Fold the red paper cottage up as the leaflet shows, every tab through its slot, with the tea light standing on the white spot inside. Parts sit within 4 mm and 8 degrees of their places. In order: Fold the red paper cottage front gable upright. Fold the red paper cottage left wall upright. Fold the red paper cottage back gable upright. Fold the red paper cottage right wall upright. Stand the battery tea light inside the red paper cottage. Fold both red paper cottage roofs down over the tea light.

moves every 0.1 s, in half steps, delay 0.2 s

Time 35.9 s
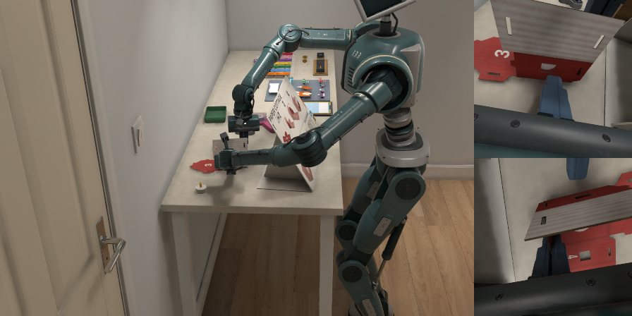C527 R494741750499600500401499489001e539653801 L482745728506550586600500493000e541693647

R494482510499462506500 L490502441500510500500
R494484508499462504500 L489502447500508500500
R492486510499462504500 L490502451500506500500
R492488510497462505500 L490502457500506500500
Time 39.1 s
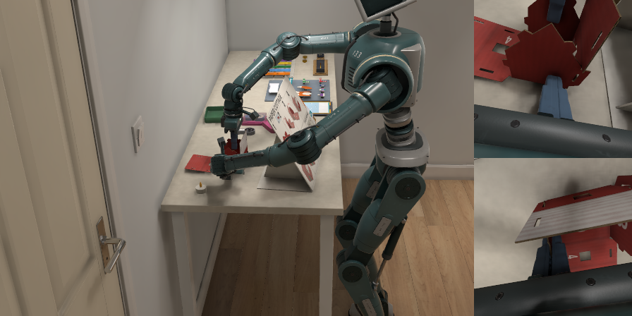C527 R485743756500600500478500402001e538662803 L483750731517550585598500480000e538695655

hold
hold
hold
R500496500500490502500 L500496482
R498486500501478504500 L500492459500498500500
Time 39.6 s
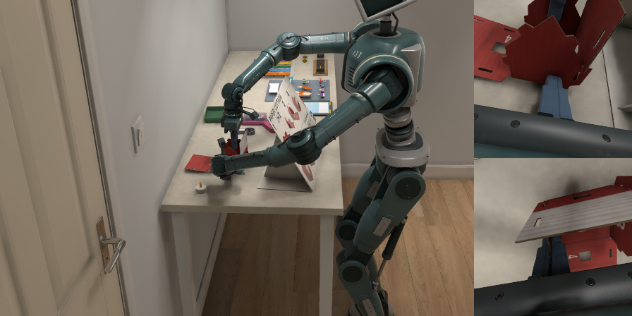C527 R485743756500600500478500402001e538662803 L483750731517550585598500481000e538696656

R497478503501468506500 L498492449
R497476503500464508500 L500492457e506488476
R495478503499464506500 L498494467502498500500e504488483
R495480505499462506500 L499494469e506490482
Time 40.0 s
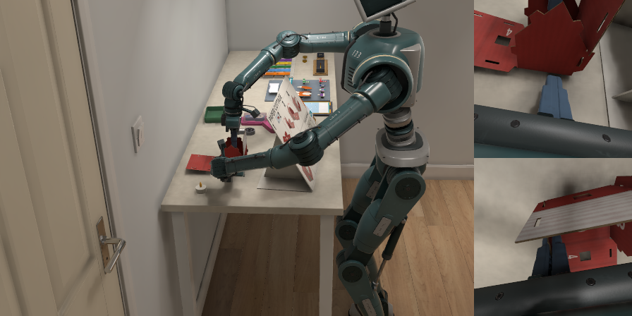C527 R485740757498600501495500400001e538659805 L483749724516550585598500482000e539694650

R497484505499462506500 L499496469e507496486
R497484505499462506500 L500496473
R495486505499462504500 L498496476498498500500
R495486505499462504500 L499496478
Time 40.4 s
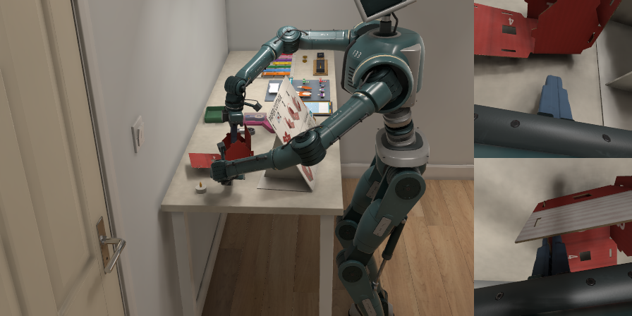C527 R484736758493600498522500402001e539656809 L482748718515550585598500483000e541693647

R495490505499464504500 L499498480
R495490505497464505500 L500498482
R495492505497462505500 L500498484
R496494507497462505500 L499498488
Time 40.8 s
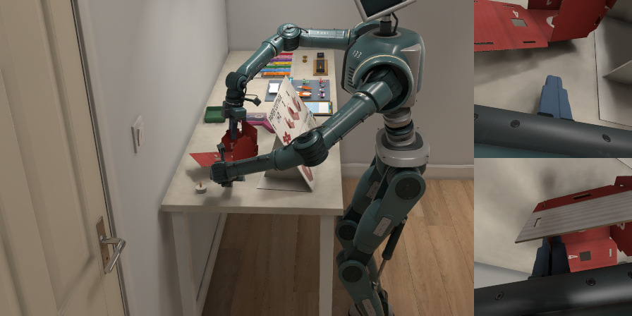C527 R483733759490599495547500412001e539655813 L482747713514550585599500483000e542692645

R496498507497462505500 L500498490
R493498506497462503500 L501498494500498500500
R494498508497462503500
R494498508495462503500
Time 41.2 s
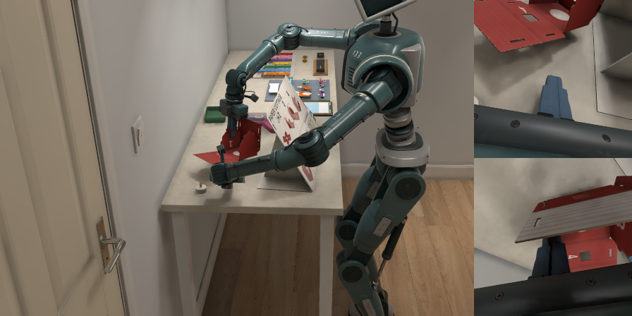C527 R482732760488599489570500428001e540657817 L482747710514550585599500484000e542692644

R494498508495464503500
R492498508495464503500
R491500506497462503500
R492500508496464501500 L501502504
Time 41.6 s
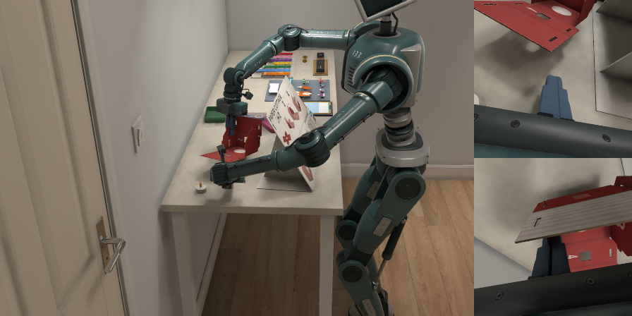C527 R481731762489598482586500450001e541659820 L482747710513550585599500484000e542692644

R495500505496478501500 L505500536
R499500502498492500500 L511500569
L516496593
L516492591
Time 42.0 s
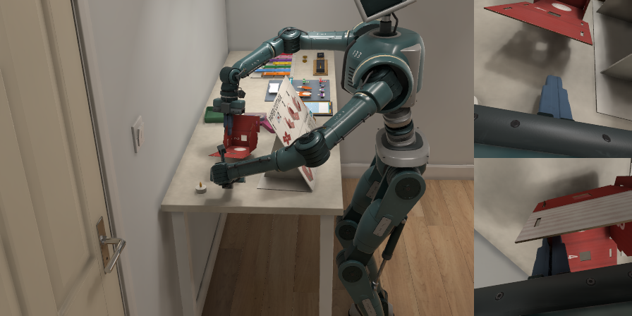C527 R479731763492597477595500468001e541661821 L483747715513550585599500484000e542693645

R500500498500500500500 L513470569e488488509
R498502499502500500500 L508452541e491476496
R497516495510500498500 L506462523e494482493
R496534491521500493500 L508492525e497498503
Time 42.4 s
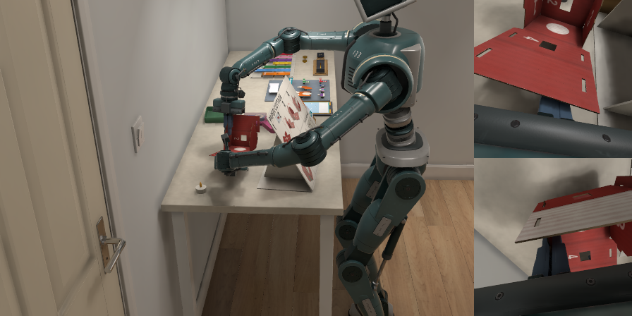C527 R479731763492597477595500469001e541661820 L486743731514551585599500484000e540691647

R494552485529500491500 L508524525e499512513
R494554483531500491500 L509538527e497520521
R497540486521500495500 L510530526
R499520494512500497500 L509510527
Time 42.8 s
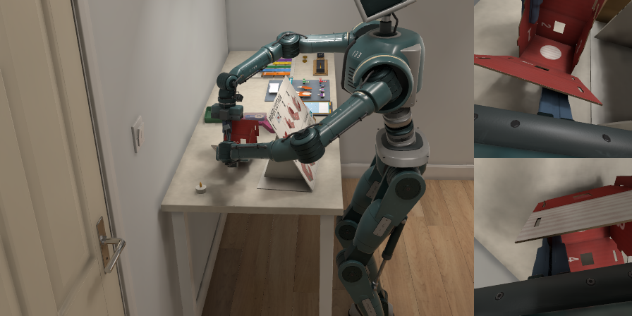C527 R478739761498600492595500469001e538666804 L487743736513551585599500484000e539692649

L508500523
L507498521
L504500517
L504502516
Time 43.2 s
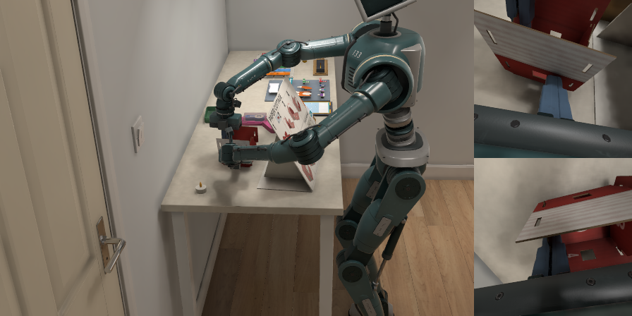C527 R478743759500600499595500469001e538667799 L489745741513551585599500484000e539693651

L502506510
L502510508
L502512508
L502512508
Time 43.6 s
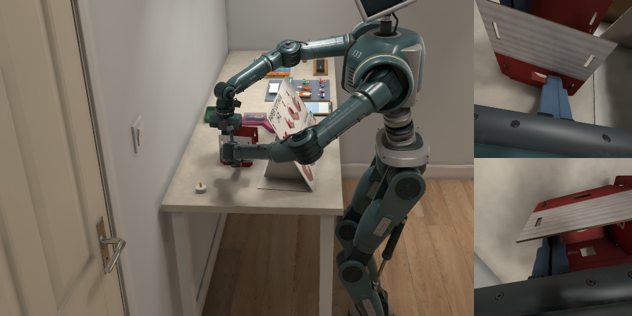C527 R478743759500600499595500469001e538667800 L490745743513551585599500485000e538694652

hold
hold
hold
L503502505
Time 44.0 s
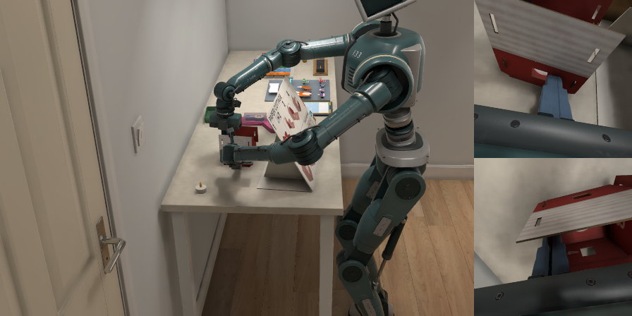C527 R478743760500600499595500470001e538667800 L490747744513551585599500485000e538695653

L501504506
L501506506
hold
hold
hold
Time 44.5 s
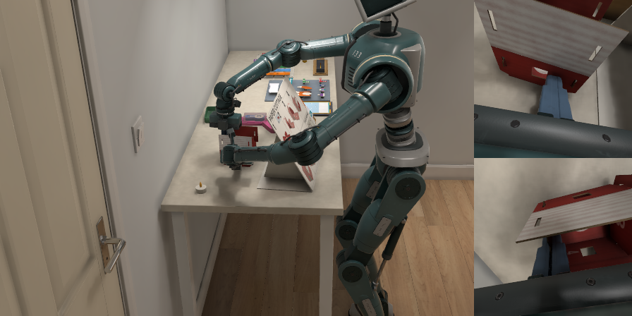C527 R478743760500600499595500470001e538667800 L490748744513551585599500485000e539695653

L501502506
L501504506
L503506505
L503506505
hold
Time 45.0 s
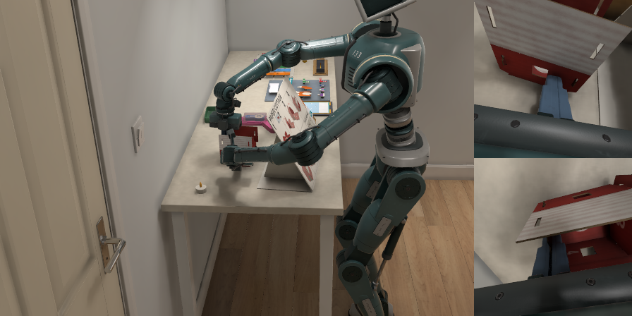C527 R478743760500600500595500470001e538667800 L490749744513551585599500485000e539696653

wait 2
L501502506
hold
L502504508
L502504508
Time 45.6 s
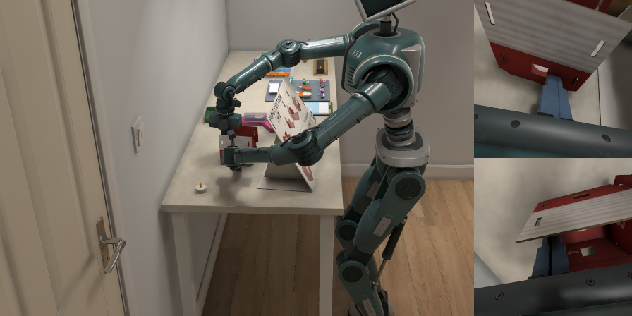C527 R478743760500600500595500470001e538667800 L490750744513551585599500485000e539696654

L503504505502502500500
hold
hold
hold
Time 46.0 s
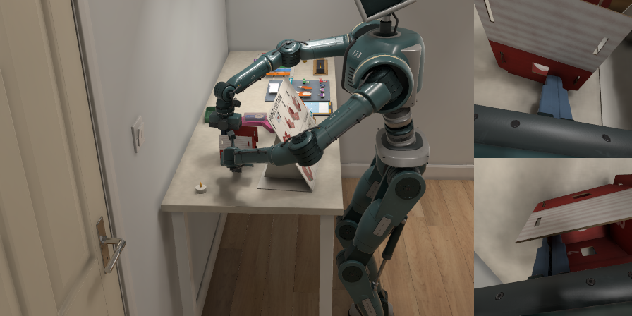C527 R478743760500600500595500470001e538667800 L490750744514551585599500484000e539697654

R501508498500502498500 L501500506
R500508498499502496500 L501502506
hold
R501508498499504496500
R501508498
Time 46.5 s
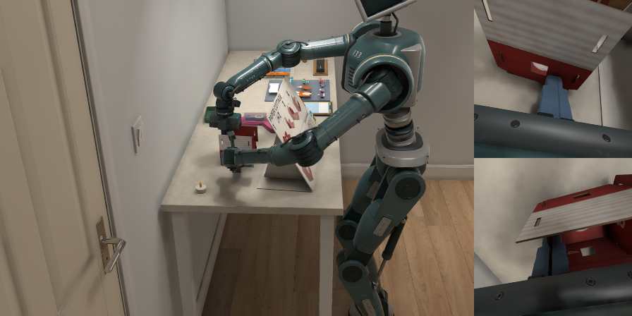C527 R478743760501600499595499470001e538668798 L490751744514550585599500484000e539697654

hold
hold
L501504506
R501506498500502498500 L501506506
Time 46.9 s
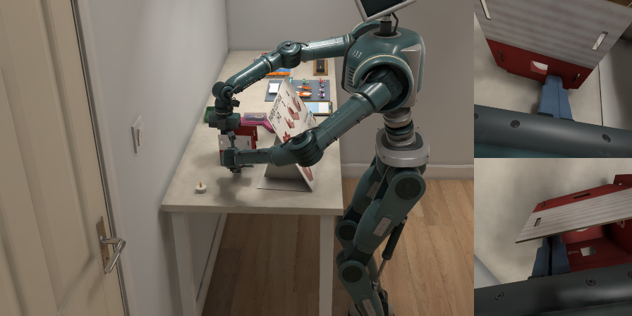C527 R477743760502600499595498470001e538668798 L490751744514550585599500484000e539697654

L501506506
L501506506
hold
hold
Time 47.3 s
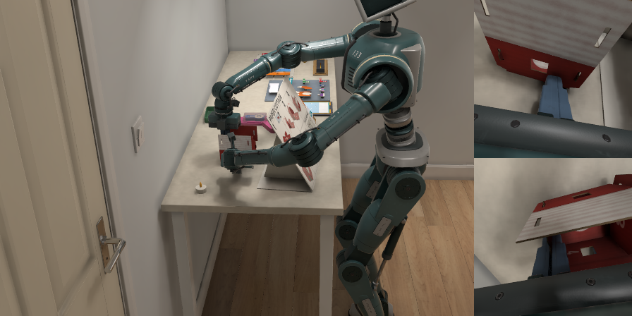C527 R477743760502600499595497470001e538668798 L490752744514550585599500484000e539697655

hold
R501508496500504498529 L494486483500500500530
L488472458
L478462435
R500492500 L481462430500502500500e504470466
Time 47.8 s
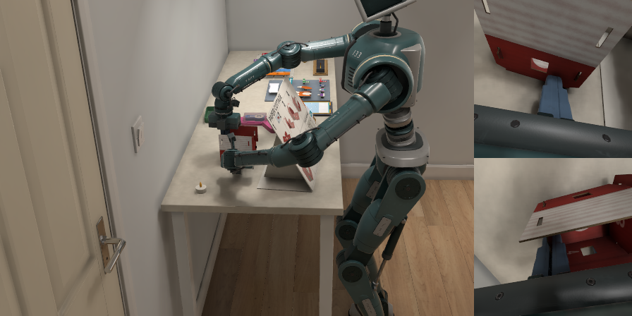C527 R478744760503600499595497469009e538669797 L489750742514550585599500484006e539696652

R500466502 L475460432494514510500
R499434502 L471462439488528519500
R501408506 L468466454482542529500
R504398517 L469470466479548534500
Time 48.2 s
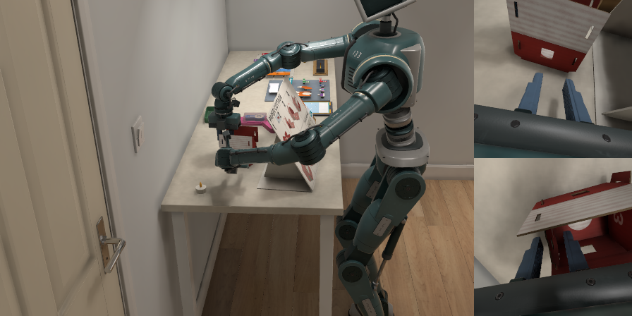C527 R478739759503600499595497469030e538665799 L485742728517553583597504478030e538689649

R512416557 L469472475478552538500
R520444598 L467476475478554538500
R525462621e528458615 L467478473476554539500
R527466627500500498500e535466609 L464480472476554539500
